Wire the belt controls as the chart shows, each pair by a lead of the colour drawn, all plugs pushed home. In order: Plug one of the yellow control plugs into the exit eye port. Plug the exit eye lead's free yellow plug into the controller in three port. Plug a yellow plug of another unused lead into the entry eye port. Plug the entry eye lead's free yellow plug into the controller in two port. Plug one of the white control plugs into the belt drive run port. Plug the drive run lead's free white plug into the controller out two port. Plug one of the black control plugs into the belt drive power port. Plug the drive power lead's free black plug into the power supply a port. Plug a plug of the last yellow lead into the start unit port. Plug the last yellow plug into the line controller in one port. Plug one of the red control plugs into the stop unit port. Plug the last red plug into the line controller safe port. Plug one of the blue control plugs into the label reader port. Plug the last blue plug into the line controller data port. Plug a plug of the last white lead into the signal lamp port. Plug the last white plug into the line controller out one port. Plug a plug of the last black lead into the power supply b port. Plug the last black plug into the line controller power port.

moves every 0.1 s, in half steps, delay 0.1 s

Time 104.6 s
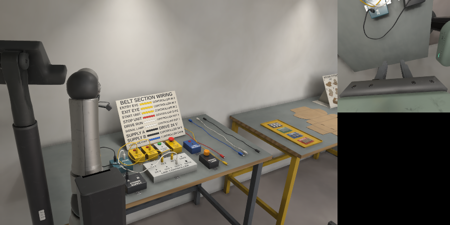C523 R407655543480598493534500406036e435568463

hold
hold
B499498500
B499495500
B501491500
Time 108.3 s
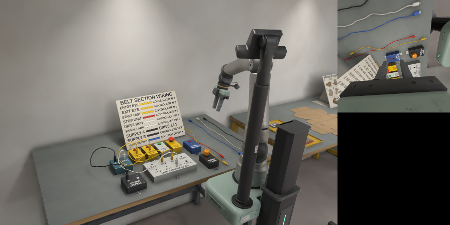C523 R578655640480598493534500406036e609568562

B500444500
B499447501
B499451500
B500454500
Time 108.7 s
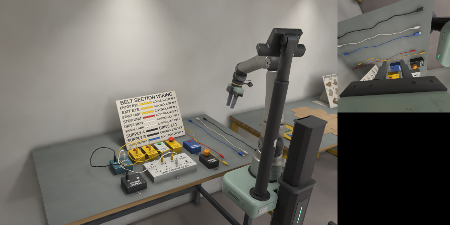C523 R600655652480598493534500406036e630568573

B500458500
B500462500
B499466500
B499470500
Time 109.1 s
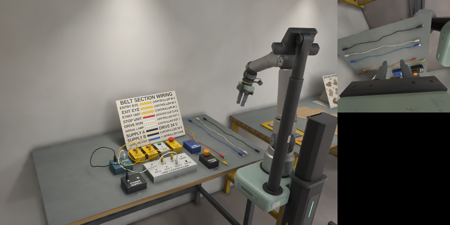C523 R614655660480598493534500406036e642568580

B500474500
B500479500
B500484500
B500489500
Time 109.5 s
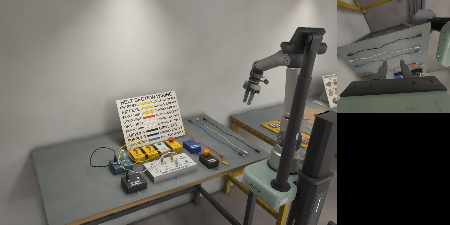C523 R625655666480598493534500406036e654568587

B500493500
hold
hold
hold
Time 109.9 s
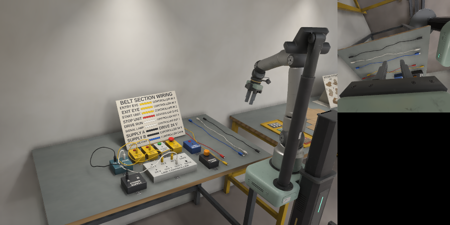C523 R628655667480598493534500406036e655568588

hold
hold
E509499
E533496
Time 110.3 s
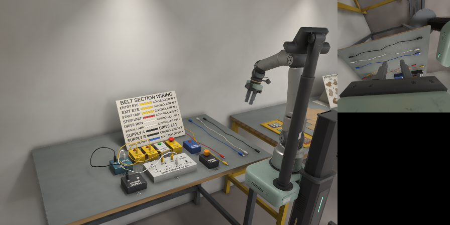C523 R627655667480598493534500406036e655568587

E566492
E598488
E620486
E628485
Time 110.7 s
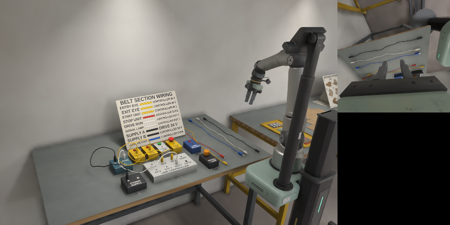C523 R627655667480598493534500406036e655568588

E621486
E598488
E564492
hold
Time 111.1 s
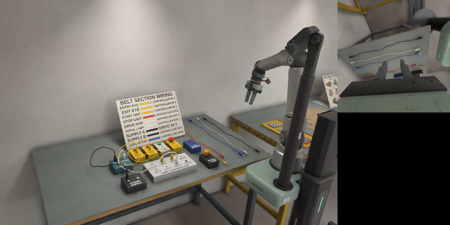C523 R627655667480598493534500406036e655568588

hold
hold
hold
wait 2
R488488496
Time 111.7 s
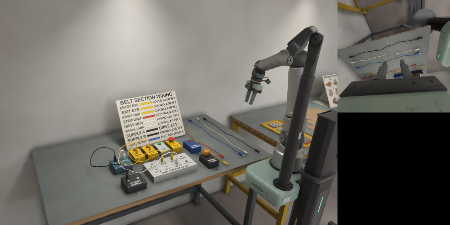C523 R627655667480598493534500406036e655568588

R469478495500502500500
R433486498500510503500
R397502506498520504500
R379516519497528507500
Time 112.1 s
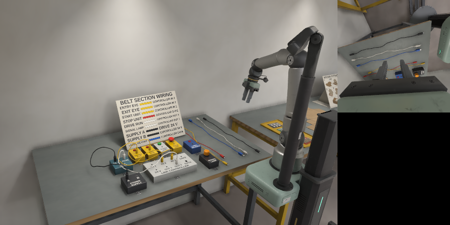C523 R617652667479597494529500404036e653568589

R373524528500532510500
R374532537500536514500
R376536543500538517500
R378540549502538523500
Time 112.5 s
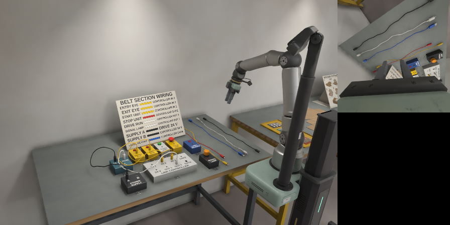C523 R589658674470595499504500400036e646573601

R380542552502536528500
R384546554505532531500
R387550558507528531500
R389552558511526534500
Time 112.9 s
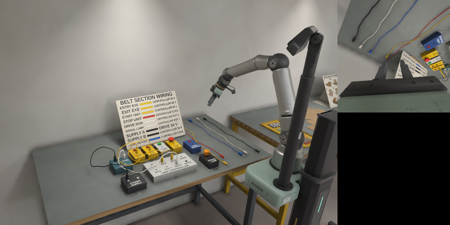C523 R562668685452587510478499402036e637580614

R393558560513522535500
R403568561511516534500e493572591
R413576561512512531500e508588605
R432578550511510526500e518596602
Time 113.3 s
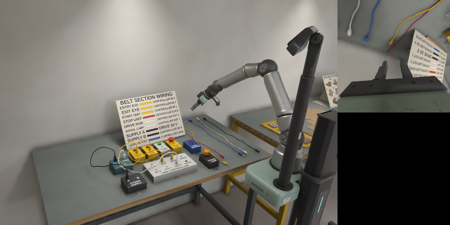C523 R539682697435572524465499406036e633596633

R455576537509506520500e527598591
R477562523508504514500e527580566
R492546513e520554542
R498528504
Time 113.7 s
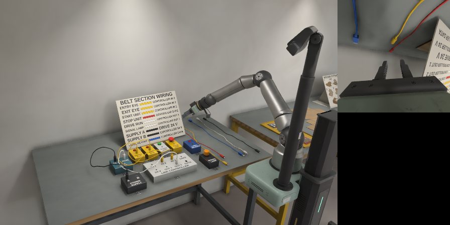C523 R530697704428562530461499408036e637612647

R501516504
R501506502
hold
hold
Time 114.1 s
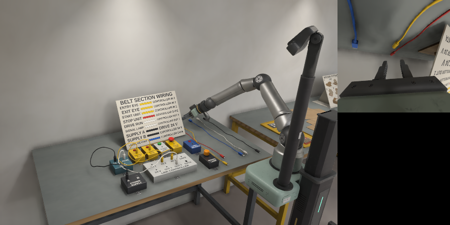C523 R530700705427562531461500408036e638614648

hold
hold
R499500498
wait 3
R492516499502504503500
R482532495504508509500
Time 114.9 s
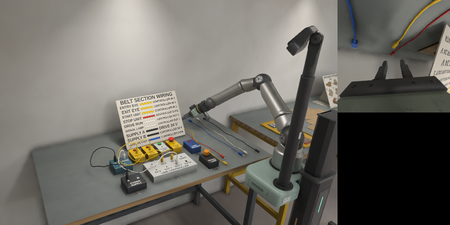C523 R529700704427561531461500408036e638616649

R483542497504510509500
R488542496505508507500
R490542497503504505500
R497540500
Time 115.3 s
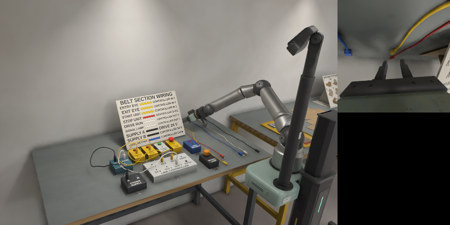C523 R526710703426556537455500411036e642630656

R501528502
R500516500
R500508500
hold
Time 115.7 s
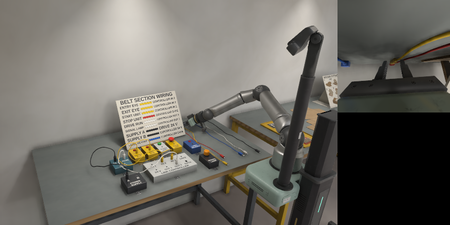C523 R526715703426555538455500411036e643635658

hold
R499500498
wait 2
R500500500500500500481
hold
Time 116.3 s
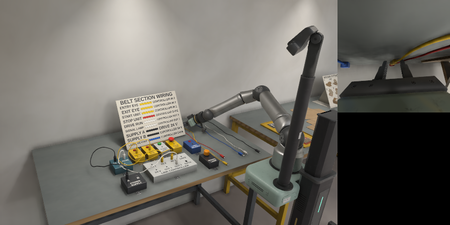C523 R526715703426555538455500411019e643635658

hold
hold
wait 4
R500500500500500500492
R500500500500500500492
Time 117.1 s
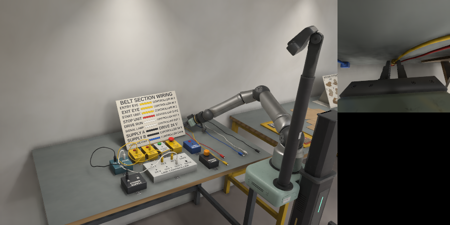C523 R526715703426555538455500411017e643635658

R500500500500500500492
R500500500500500500493
R503494500500500500493
R511484502500500500494
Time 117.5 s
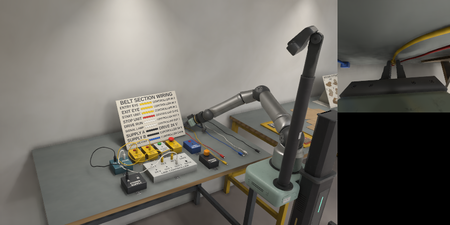C523 R526715703426555538455500411013e643635658

R531468505
R556452507
R568440503
R564432501
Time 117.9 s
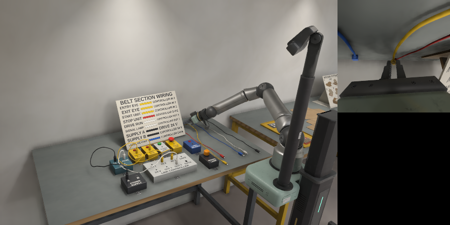C523 R535707704426555538455500411013e653625656

R539422492497494495500
R506412477495486489500
R480418461493476483500
R470432450492466479500
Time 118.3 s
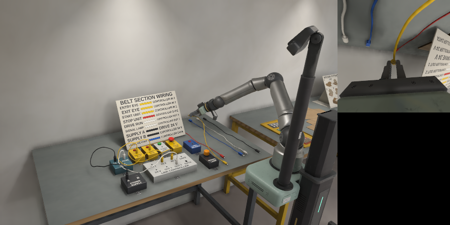C523 R541689701426560531462500408013e648603642

R466444441493460473500e410440424
R464454435494454467500e417468441
R463464430496450463500e422488459
R463472430500448461500e427504473
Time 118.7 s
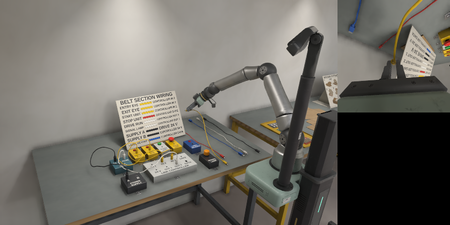C523 R533677687435576505493500400013e630594629

R464476432506446459500e429516479
R466480434508446460500
R466484434512446462500
R466484434515446462500
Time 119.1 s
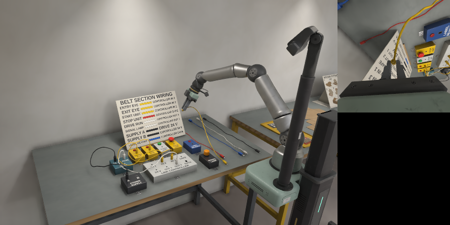C523 R525672672463592488534501406013e614598624

R466486434519446465500
R466486434521444468500
R467488435525444470500
R467490435530446474500
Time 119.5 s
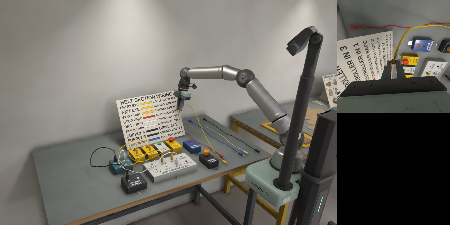C523 R518668658493600494570500429013e599603615

R466488434533446477500
R464488432533446481500
R462490429536446485500
R460490426538446488500
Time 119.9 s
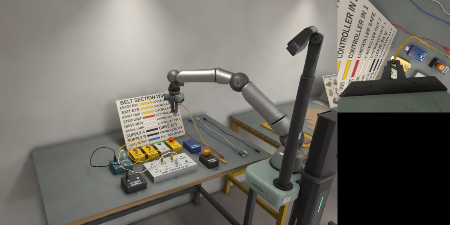C523 R510666643507598519593501464013e591601600

R456492421539446492500
R455496415537448496500
R453512413532456500500e496486442
R455536419523468501500
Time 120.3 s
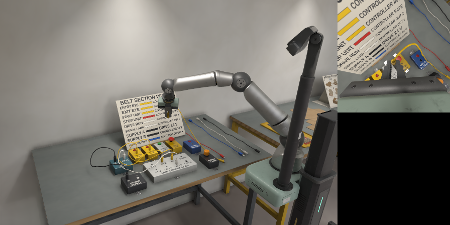C523 R501664625498588548600500504013e590597585

R467568443514480502500
R487596475
R498604497
R500588500
